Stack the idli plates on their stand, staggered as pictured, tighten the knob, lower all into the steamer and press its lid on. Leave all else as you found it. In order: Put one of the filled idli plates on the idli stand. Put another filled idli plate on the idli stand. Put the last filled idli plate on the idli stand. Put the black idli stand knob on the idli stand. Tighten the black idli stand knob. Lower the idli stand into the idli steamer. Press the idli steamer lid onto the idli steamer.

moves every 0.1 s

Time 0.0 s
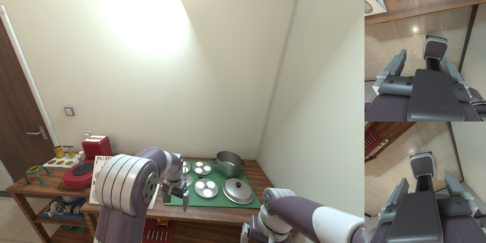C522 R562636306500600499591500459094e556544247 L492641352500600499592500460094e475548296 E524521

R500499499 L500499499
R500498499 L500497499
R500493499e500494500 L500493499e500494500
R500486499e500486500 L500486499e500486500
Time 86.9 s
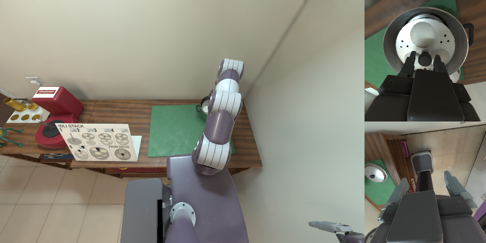C561 R599624217499600500508500400094e544533193 L558697395499600499585500447048e546586354 E585560

L500477491500503500500
L502474482500506500500
L503478468500507500500
L503488456500506500500
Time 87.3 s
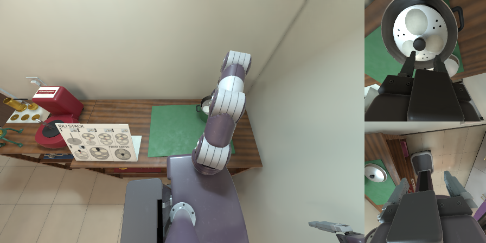C561 R599624217499600499508500400094e545533193 L559689385499600499580500440048e546576349 E585560

L504498449500505500500
L505505447500505499503
L505509446499505499500
L505512447499505500500
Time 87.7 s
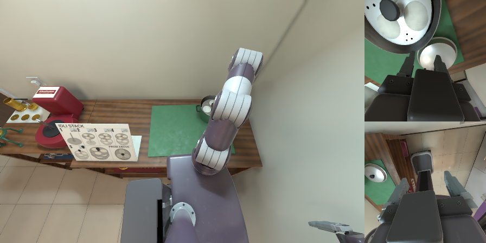C561 R599624218499600499508500400094e545533194 L561691364500600500576500435051e550569341 E585560

L505515448500505500500
L504518450500505499500
L503522457500505499500
Re500501500 L502526466500506500500e519521502
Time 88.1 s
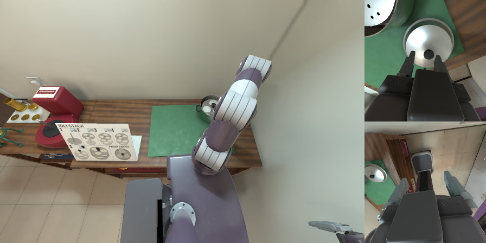C561 R599624218499600500508500400094e545533194 L563700345500600500570500429051e557572337 E585560

L501522479e516520505
L500515491500503500500e508514504
L500507498e502508503
L499502499e500503502
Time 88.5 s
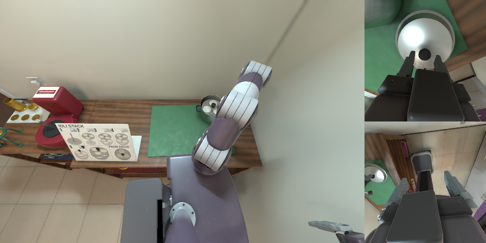C561 R599624218499600500508500400094e544534193 L563706341500600500567500426051e561579338 E585560

Le499501501
hold
L500499499
hold
L500500499
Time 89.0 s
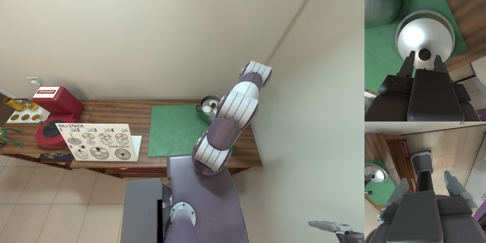C561 R599624218499600500508500400094e544534194 L563706341500600500567500426051e561579339 E585560

L499504499
L498509498
L498513498
L499516499
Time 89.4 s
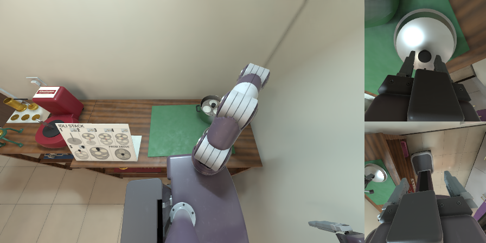C561 R599624218499600500508500400094e544534194 L563710341500600500567500426051e562583340 E585560

L499513499
L499508499
hold
hold
